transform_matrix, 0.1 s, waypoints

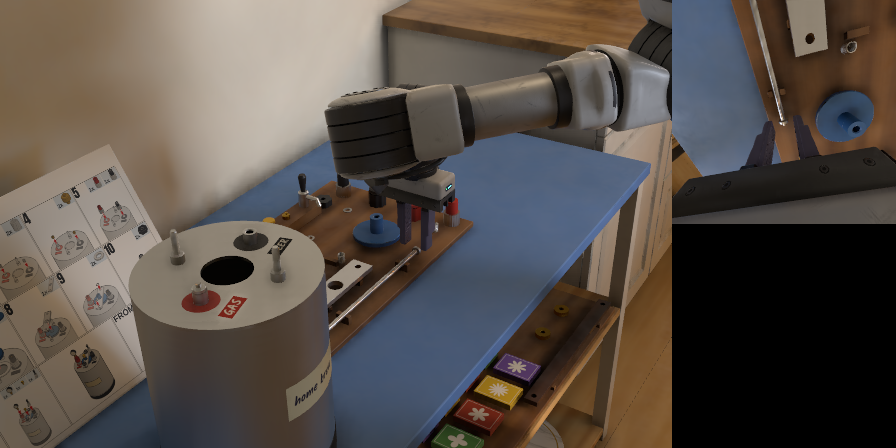R 599 -125 46, 0 1 -100, 98 -21 0, 27. Base. Camera 215 1001 776, 36 -78 -51, -92 -39 -5
matrix: 0.209 0.978 0.002 0.599 0.978 -0.209 0.006 -0.125 0.007 0.001 -1.000 0.046; gripper: 0.027
base: 0.000 0.000 0.000

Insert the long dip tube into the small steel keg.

matrix: 0.218 0.976 -0.009 0.599 0.976 -0.218 0.010 -0.125 0.007 -0.011 -1.000 0.032
base: 0.000 0.000 -0.001
